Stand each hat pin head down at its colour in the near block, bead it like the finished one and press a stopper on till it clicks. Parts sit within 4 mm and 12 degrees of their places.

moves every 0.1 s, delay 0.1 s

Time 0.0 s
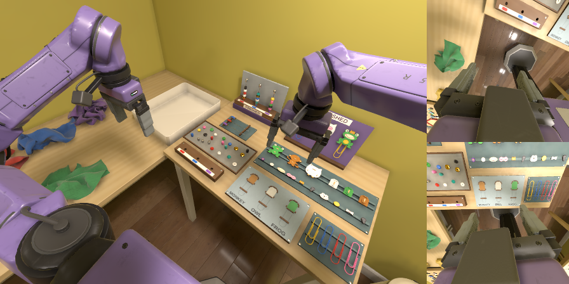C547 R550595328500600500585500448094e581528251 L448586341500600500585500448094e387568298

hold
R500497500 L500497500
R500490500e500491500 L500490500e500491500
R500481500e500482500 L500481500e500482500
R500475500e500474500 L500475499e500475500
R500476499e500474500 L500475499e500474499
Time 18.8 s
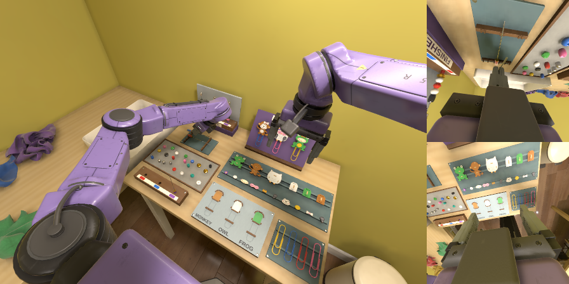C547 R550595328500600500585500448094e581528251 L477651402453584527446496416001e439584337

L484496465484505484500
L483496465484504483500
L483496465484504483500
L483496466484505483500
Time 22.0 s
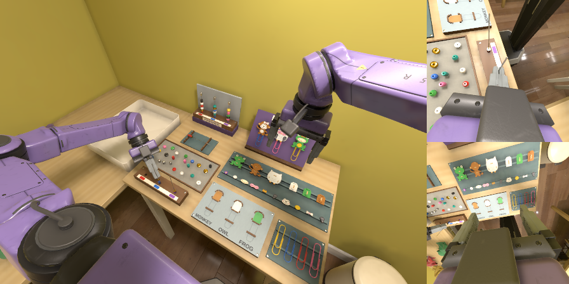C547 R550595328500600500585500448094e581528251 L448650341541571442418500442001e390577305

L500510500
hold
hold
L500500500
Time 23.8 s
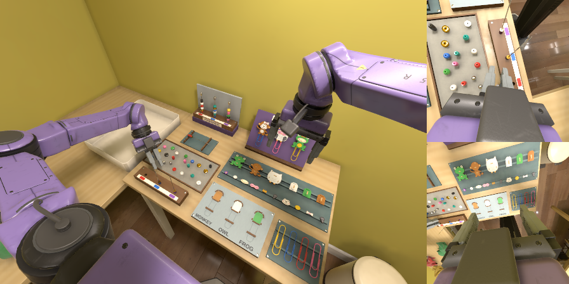C547 R550595328500600500585500448094e581528251 L447652355531583454421496439015e394578310

L517501524515495516500
L517500525515496516500
L516500524515495516500
L516499525516496516500
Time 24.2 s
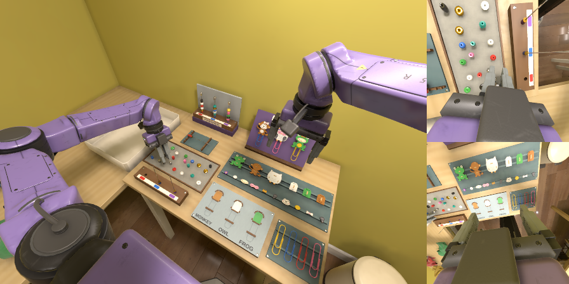C547 R550595328500600500585500448094e581528251 L453652364516594471426492433015e396579313

L516500524516495516500e516506514
L516499524515495516500e518509516
L516499524515495516500e521509518
L515498525515495516500
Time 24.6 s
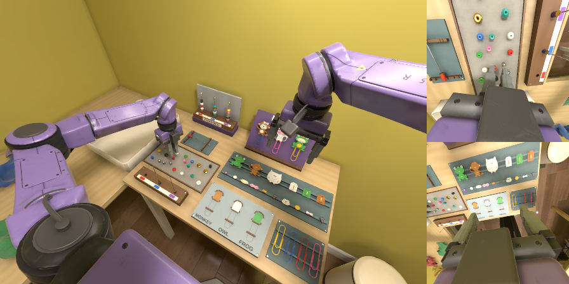C547 R550595328500600500585500448094e581528251 L458652373497599490432491427015e402581319

L515497525516496516500
L515497524515495516500
L516497524515496517500
L516497524515495517500
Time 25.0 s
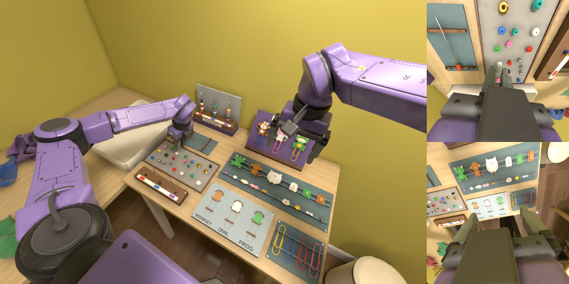C547 R550595328500600500585500448094e581528251 L464651382478597507438492422015e410582325

L516496524516496517500
L516496524516495516500
L516495524515496516500
L516495523515495516500
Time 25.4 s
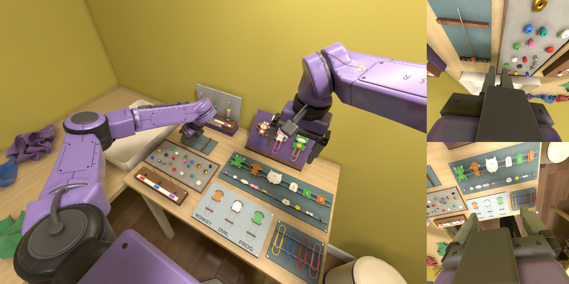C547 R550595328500600500585500448094e581528251 L469650391458588523444494417015e422583332

L516498524514496515500
L517505525513497513500
L516513523510498510500
L513519519
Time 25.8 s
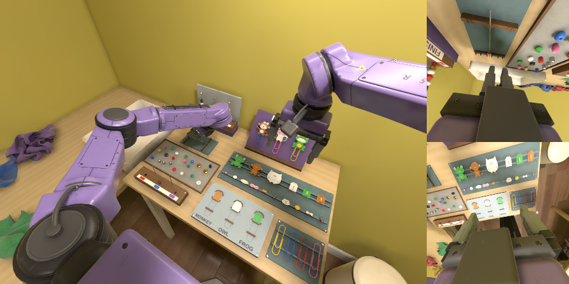C547 R550595328500600500585500448094e581528251 L475650400442574533449499414015e438584337

L508518513
L503512506
L500505502500500500500
L500501499
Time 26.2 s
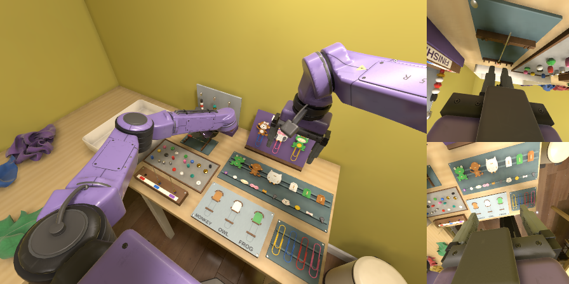C547 R550595328500600500585500448094e581528251 L478655404439571535450500414015e448588337

hold
hold
L500508500
L499516500
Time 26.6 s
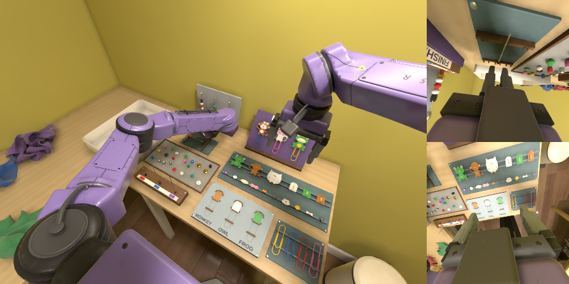C547 R550595328500600500585500448094e581528251 L478655404439571535450500413015e448588338

L499521500
L500519500
L500513500
hold
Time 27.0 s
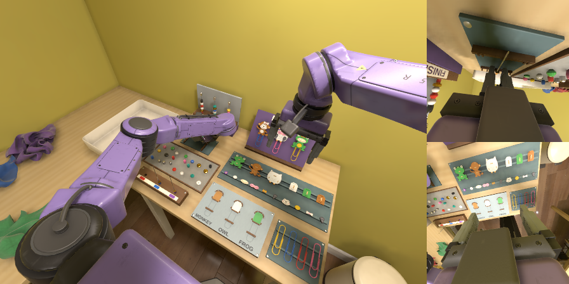C547 R550595328500600500585500448094e581528251 L478662404438571535450500413015e450591337

hold
hold
L500499499500500500484
hold
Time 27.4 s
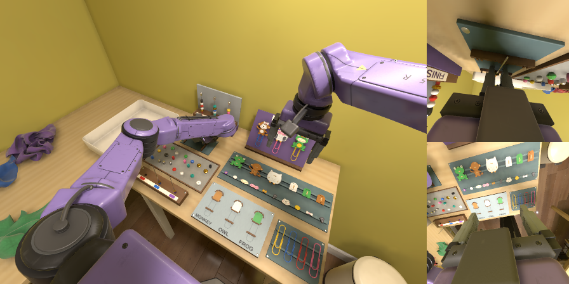C547 R550595328500600500585500448094e581528251 L478663404439571535450500413014e450592337

hold
L500500500
L500493500
L500481499500500499500
L496472496498501497500
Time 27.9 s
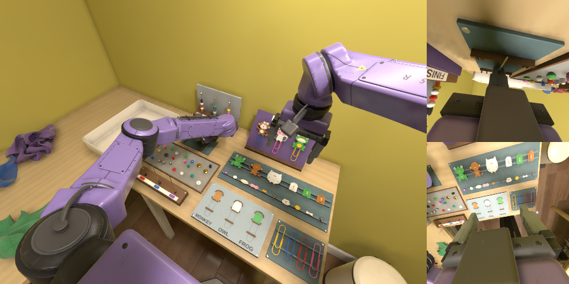C547 R550595328500600500585500448094e581528251 L478662404439571535450500413001e450592337

L490470490494502493500
L484478483490503489500
L480486478487504486500
L478493476485505484500
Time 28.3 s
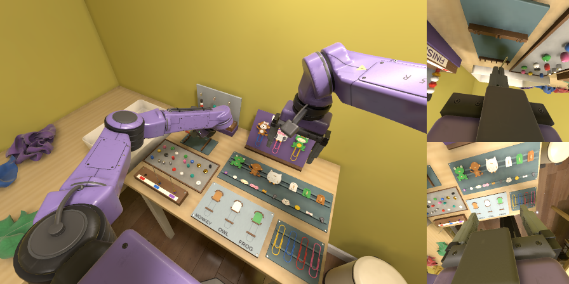C547 R550595328500600500585500448094e581528251 L475653401445577532448498415001e440586337

L477496475484505484500
L477497475484505484500
L478497474484504484500
L478497474484504483500
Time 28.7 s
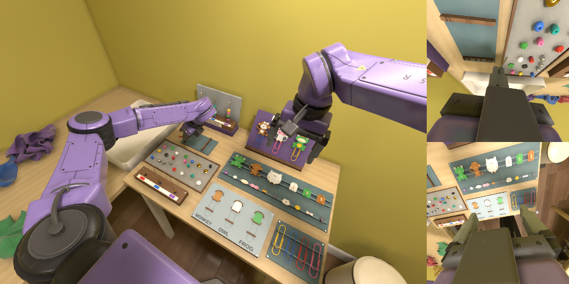C547 R550595328500600500585500448094e581528251 L467651392463590520442494419001e422583332

L478496473484504483500
L478496474484505483500
L478495474485505484500
L478495474484505484500
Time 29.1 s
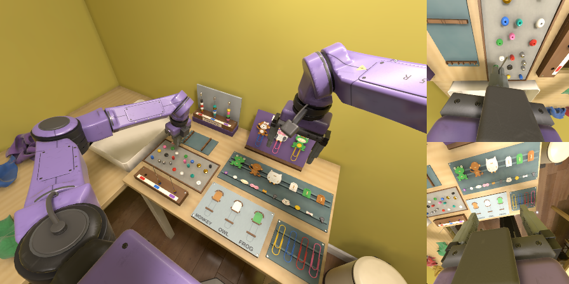C547 R550595328500600500585500448094e581528251 L460650383483598504436492423001e409581325

L478494473484505484500
L478494474484505483500
L477494474485504483500
L477493474485504484500
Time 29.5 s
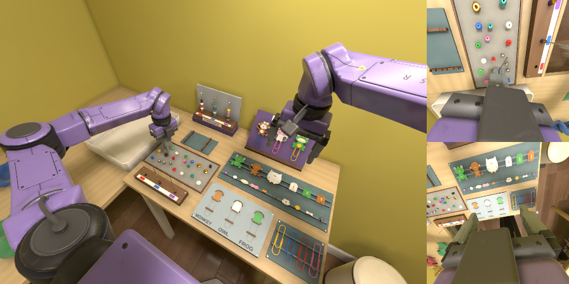C547 R550595328500600500585500448094e581528251 L452648373502599485430491429001e399579317

L477493473484505484500
L478492474484505484500
L477492474484505484500
L477492474485504484500
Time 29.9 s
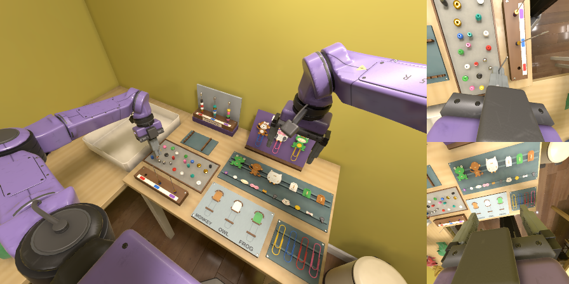C547 R550595328500600500585500448094e581528251 L444645364521592467424494435001e394577310

L476492474485505484500
L479495476486504485500
L482502479487504487500
L487510485491503491500
